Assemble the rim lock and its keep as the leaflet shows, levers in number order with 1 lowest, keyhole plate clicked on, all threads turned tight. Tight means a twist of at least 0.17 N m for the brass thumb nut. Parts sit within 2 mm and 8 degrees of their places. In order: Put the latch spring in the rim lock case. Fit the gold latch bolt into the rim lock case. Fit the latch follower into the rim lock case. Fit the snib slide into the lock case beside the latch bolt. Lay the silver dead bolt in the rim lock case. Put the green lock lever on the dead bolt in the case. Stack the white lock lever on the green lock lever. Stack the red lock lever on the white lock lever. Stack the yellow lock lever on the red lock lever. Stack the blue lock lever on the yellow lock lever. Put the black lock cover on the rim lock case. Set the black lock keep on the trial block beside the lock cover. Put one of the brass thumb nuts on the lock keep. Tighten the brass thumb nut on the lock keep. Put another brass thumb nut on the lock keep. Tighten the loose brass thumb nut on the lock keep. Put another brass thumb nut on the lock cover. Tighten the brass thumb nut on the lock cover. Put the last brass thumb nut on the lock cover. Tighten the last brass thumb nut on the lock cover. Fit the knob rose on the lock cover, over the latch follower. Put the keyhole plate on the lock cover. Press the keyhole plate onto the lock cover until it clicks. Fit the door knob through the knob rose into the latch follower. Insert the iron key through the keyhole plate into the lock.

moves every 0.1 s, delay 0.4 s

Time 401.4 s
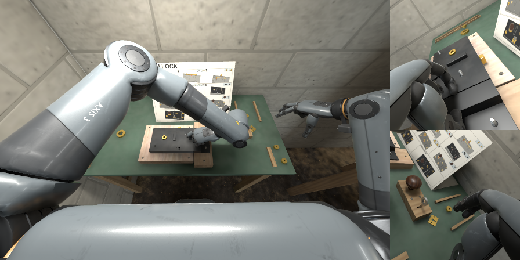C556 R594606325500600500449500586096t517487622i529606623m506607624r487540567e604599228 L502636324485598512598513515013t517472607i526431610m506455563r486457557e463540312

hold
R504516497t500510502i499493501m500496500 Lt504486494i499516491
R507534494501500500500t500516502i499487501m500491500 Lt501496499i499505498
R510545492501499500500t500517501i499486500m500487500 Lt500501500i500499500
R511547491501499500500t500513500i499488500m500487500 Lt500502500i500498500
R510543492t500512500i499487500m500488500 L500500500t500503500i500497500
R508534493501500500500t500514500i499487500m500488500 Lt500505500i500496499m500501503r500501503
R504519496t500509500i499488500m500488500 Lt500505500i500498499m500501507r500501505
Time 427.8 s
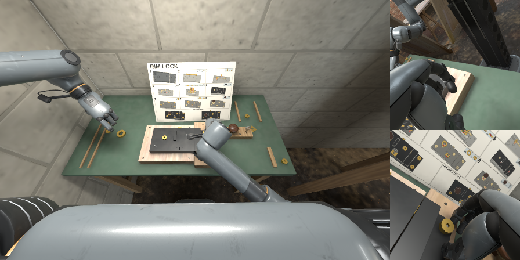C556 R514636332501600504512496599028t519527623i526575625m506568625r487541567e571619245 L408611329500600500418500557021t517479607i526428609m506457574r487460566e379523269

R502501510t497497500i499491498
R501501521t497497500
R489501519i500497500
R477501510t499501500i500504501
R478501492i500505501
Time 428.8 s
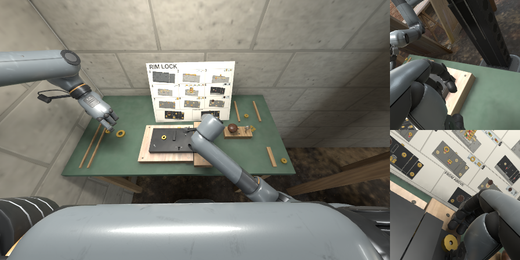C556 R508636337501600503512497599030t511521623i525566624m506568624r487541567e565620252 L408611330500600500418500557021t517479607i526428609m506457574r487460566e378523270

R493501519t499500500
R476501510t498499500i500499500
R476501492i500501500
R485501478t507504500
R506501479t507506500
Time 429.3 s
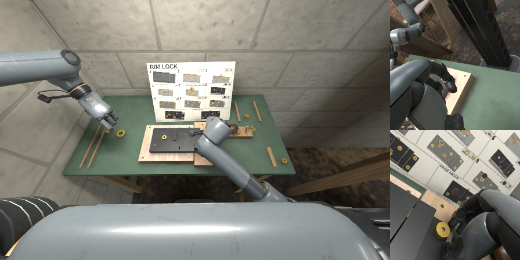C556 R514636337500600504512496599025t519527624i525568624m506568625r487541567e570619250 L408611330500600500418500557021t517479607i526428609m506457574r487460566e378523270

R523501489t504502500
R524502505e515497497
R515501519t499500500i499492499
R494501519t498499500
R476501510i500499500 L500501502
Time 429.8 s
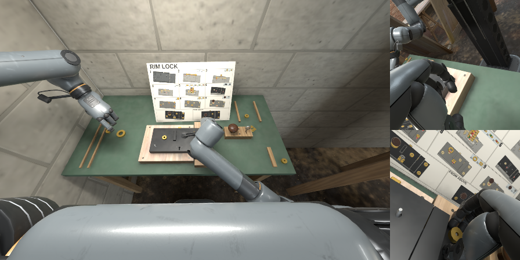C556 R509636333501600504511496599029t517526624i526571625m506572626r487541567e568620248 L408611330500600500418500557021t517479607i526428609m506457574r487460566e379523269

R476501492t501500500 L498501501
R484501477i500501500 L498501500
R504501479t509505500
R523501489t505502500 L499500499
R525501505t502501500e516496496
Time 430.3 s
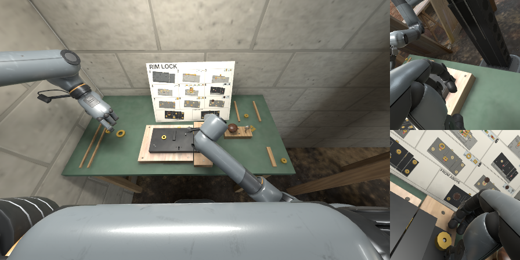C556 R511636339501600503512497599028t510523623i525567624m506568625r487541567e567619253 L408611330500600500418500557021t517479607i526428609m506457574r487460566e378523270

R515501519t499500500i499492499 L503498499
R494501519 L503499501
R476501509t497499500i500499500
R476501492
R484501478t507503500i500501500
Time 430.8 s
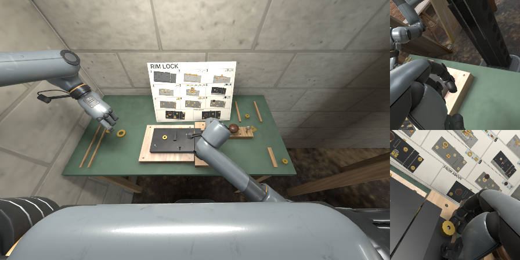C556 R514636334501600504512496599027t520527623i526571625m506568625r487541567e572619247 L408611329500600500418500557021t517479607i526428609m506457574r487460566e379523269

R505501479t508505500
R523501489t504502500 L499500498
R525501505e515497497 L501499499
R514501519t499500500i499492499e505497512
R493501519t498499501
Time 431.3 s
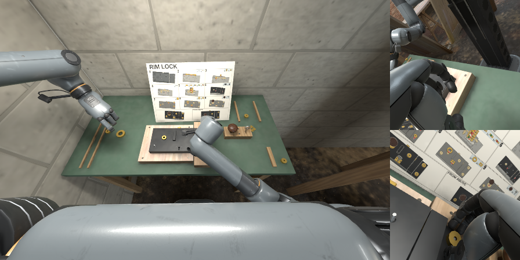C556 R508636335501600504512496599027t515525623i525568624m506569625r487541567e567620251 L409611330500600500418500557021t517479607i526428609m506457574r487460566e379523270

R476501509i500499500 L500501502
R476501492
R484501477i500501500 L498501500
R505502479t509505500
R522502489t505501499 L499500499
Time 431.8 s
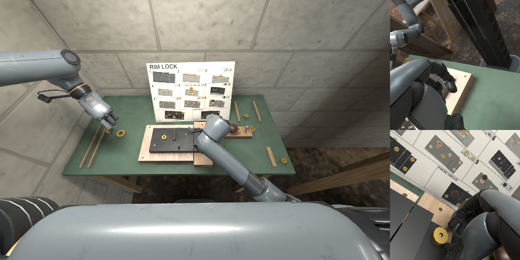C556 R513636339501600504512496599026t516526623i525567624m506568625r487541567e569619252 L408611330500600500418500557021t517479607i526428609m506457574r487460566e378523270

R525502505
R515501519i499492499e505497511 L503498499
R494501519e494499519
R476501510t498499501i500499500 L500501502
R475501492
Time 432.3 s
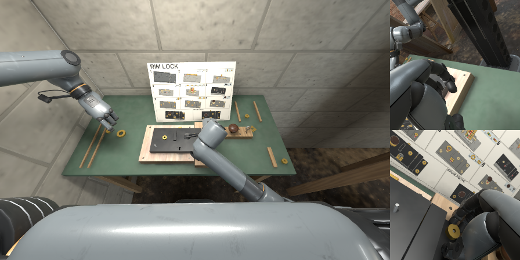C556 R512636333501600504511496599029t519527624i526575625m506570625r487541567e571619247 L409611330500600500418500557021t517479607i526428609m506457574r487460566e379523269

R483501477t507504501i500501500
R505502479t507506500 L497500499
R522502489500499500500t504502500
R515502500500493500500 L502499500
R497501509500486500500i499493499
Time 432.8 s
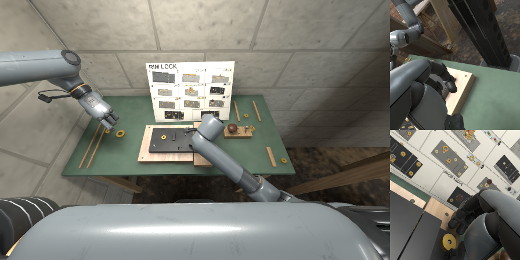C556 R508636337501600504511496599030t512521624i525567625m506568625r487541567e567619253 L408611330500600500418500557021t517479607i526428609m506457574r487460566e378523270

R491501509500481500500t498500500i499492499
R495501504500480500500e520492507 L500501501
R499501501500486500500t498500499i500499500 L499501501
Rt498500499i500501500 L500500500
R501501499
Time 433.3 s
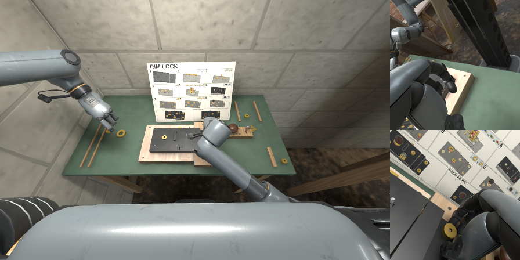C556 R510636335500600504500496600026t520527624i526571625m506568625r487541567e572619250 L408611330500600500418500557021t517479607i526428609m506457574r487460566e378523270

Rt498499500i500501500
Rt498500500i500499500m500498500
Rt499503501i500496500m500495500
Rm500495500
Rt500504500i500496500m500495500
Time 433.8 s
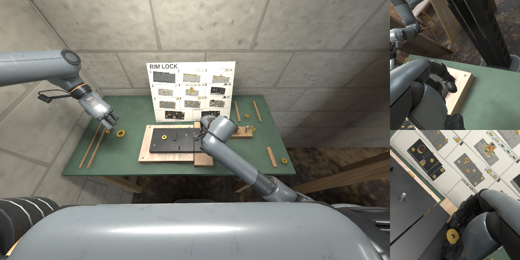C556 R509636336499600504480496598025t518527623i525567624m506568625r487541567e578616252 L408611330500600500418500557021t517479607i526428609m506457574r487460566e378523270

Rt500499500i500501500m500495500
Rt501515496i499493498m500493497r500500499 L500500500
Rt503531488i499485495m500487493r500500497
Rt506543478i498479492m500481489
R501501500500501500500r500500497
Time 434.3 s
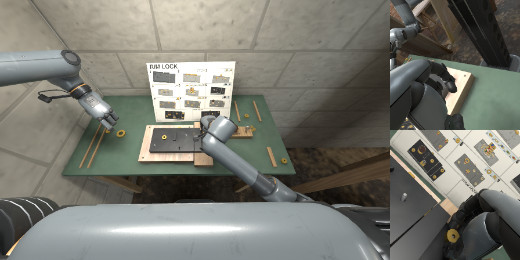C556 R509636336499600504481496598020t517528624i525565625m506563625r487541567e578616252 L408611330500600500418500557021t517479607i526428609m506457574r487460566e378523270

R500500501500507500500t507541479i498479491m500480489r500500497
R500500501500515500500r500500497
R500500501500519500500r500500497
R500500501500520500500
R500500501500519500500r500501497
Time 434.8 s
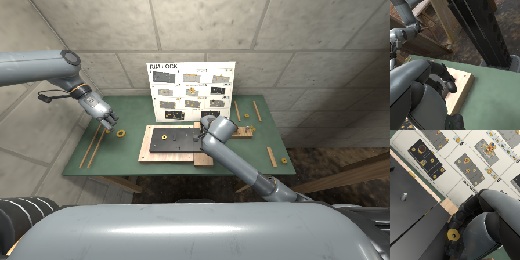C556 R509636336499600504481496598015t516531623i525563624m506561624r487541563e578616252 L408611330500600500418500557021t517479607i526428609m506457574r487460566e378523270

R500500501500519500500
R501500501500520499500
R501500501500520499500t510541479r500501498e485501509
R501500501500520500500e492498515
R501500501500519500500
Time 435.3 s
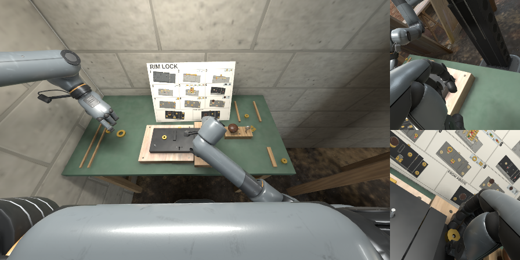C556 R509636336500600503513497599015t514531623i525562624m506561624r487541559e568620251 L408611330500600500418500557021t517479607i526428609m506457574r487460566e378523270

R501500501500519500500
R501500501500519500500
R501500501500513499500t513541479
hold
hold
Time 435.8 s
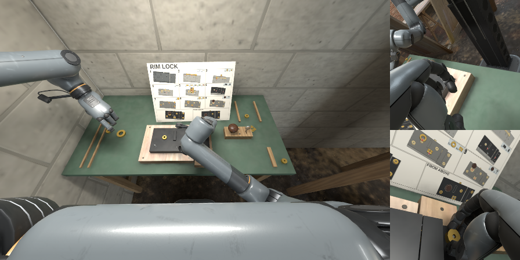C556 R509636336502600503548496588014t513531623i525562624m506561624r486543556e560620255 L408611330500600500418500557021t517479607i526428609m506457574r487460566e378523270

Rt512534485i499483494m500485493
Rt504514496i499493498m500494498
Rt499500500i500501500m500501500
Rt499499500m500501500
Rt500499500i500502500m500502500
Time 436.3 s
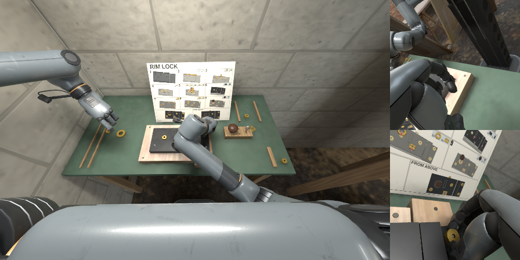C556 R510636336503600503563496578014t512531623i525562624m506560623r486543556e553620257 L408611330500600500418500557021t517479607i526428609m506457574r487460566e378523270

R500501500t501499500i500502500m500502500
Rt501498500i500503500m500504500
Rt501498499i500502500m500503500
R500501500500498500500t501498499i500499500
R500501500500488501500
R500500500500475501500e530499496
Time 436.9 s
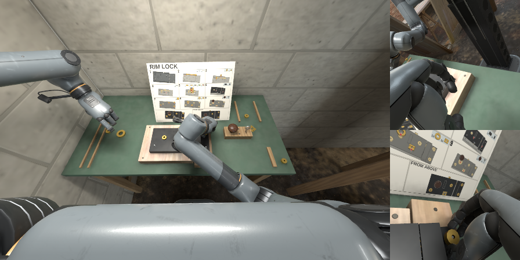C556 R509636336503600503563496577020t511527623i525565624m506563624r486543556e553620257 L408611330500600500418500557021t517479607i526428609m506457574r487460566e378523270

R501500499500469500500t500499500
R501500499500468500500r500500501
R501500499500467500500t500498501r500499502
R501500500501469501500
R500500500501480501500e524492499
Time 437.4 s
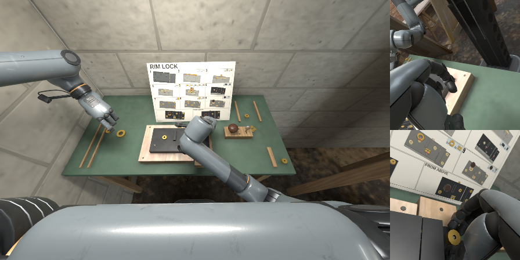C556 R510636336502600503547496588023t512526622i525565624m506566624r486543556e560620255 L408611330500600500418500557021t517479607i526428609m506457574r487460566e379523270

Rt500499500
hold
hold
Rt504504501i500497500m500496500r500499509
hold
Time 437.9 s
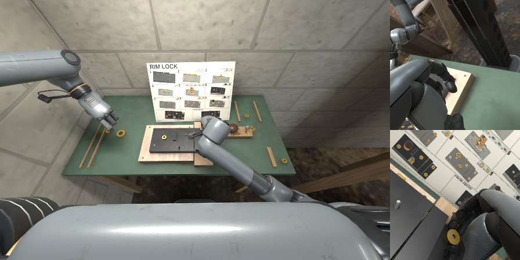C556 R509636336500600504494496600025t512524623i525565624m506566624r487542558e576617254 L408611330500600500418500557021t517479607i526428609m506457574r487460566e378523270

Rt504505501i500499501m500496501
Rt502505500i500502500m500501500r500500502
Rt502506499i500497499m500497499
Rt503523493i499488496m500489495r500500498
Rt505536484i498480493m500482491r500500497
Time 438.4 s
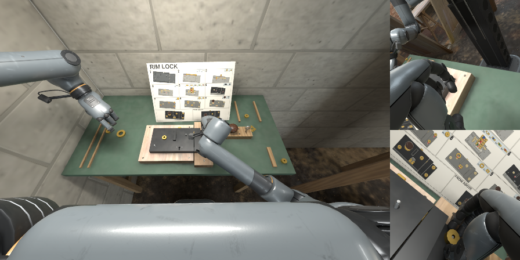C556 R509636336500600504494496600021t515526624i525564625m506563624r487540566e577616254 L408611330500600500418500557021t517479607i526428609m506457574r487460566e378523270

Rt506541479i498478491m500480489r500500497
R500501500500502500500t507541479i498477491r500500497
R500500501500508500500m500481490r500500497
R500500501500512500500r500500497
R500500501500514500500r500500497
R499500501500514500500
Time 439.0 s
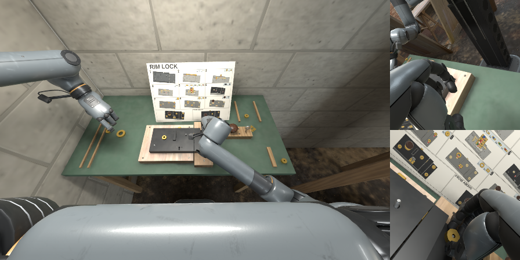C556 R509636336500600504495496600014t514531623i525563624m506560624r487540564e577616254 L408611330500600500418500557021t517479607i526428609m506457574r487460566e378523270

R500500501500514499500t511540479i498477490r500501497
R500500501500514499500
R500500501500514500500
R500500500500512500500t514540479r500501499
R500500500500508500500
